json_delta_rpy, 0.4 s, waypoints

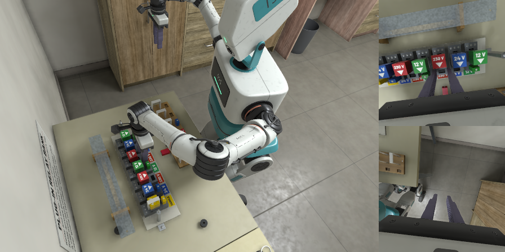R 334 -390 192, 0 0 -100, 25 -97 0, 31. L 470 147 58, 1 0 -100, 25 -97 0, 34. Base. Camera 478 678 952, -20 -57 -80, -97 21 10

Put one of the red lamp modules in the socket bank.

{"right": {"position": {"x": 0.0, "y": 0.0, "z": -0.1}}, "left": {"position": {"x": -11.9, "y": -2.2, "z": 16.8}, "rotation": {"roll": -1.3, "pitch": 5.5, "yaw": -0.1}}, "base": {"forward": 0.1, "left": 0.0, "turn_left": 0.0}}
